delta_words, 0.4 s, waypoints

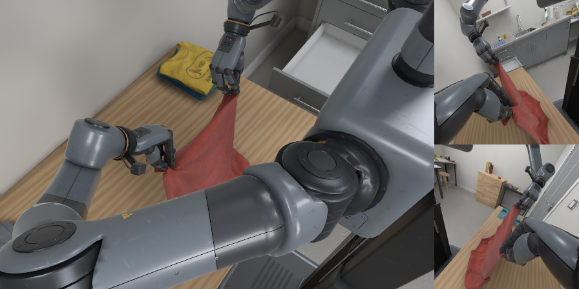R 76 724 649, 20 96 -20, -61 -4 -79, 0, tips 12 44 122, 23 46 123, 6 54 127, -13 48 121. L -78 727 426, 26 96 -9, -51 5 -86, 0, tips 13 -37 124, 24 -49 124, 6 -52 126, -13 -48 121. Base. Camera 1864, 4 83 55, 100 -4 0

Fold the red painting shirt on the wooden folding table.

R left 39 down 40 away 28 tipaway 4 cw 1 tipleft 5t511537477i498478488m500483490r500500500 L left 38 down 39 away 28 tipaway 3 ccw 1 tipleft 5t510457476i498525486m500516491r500500500
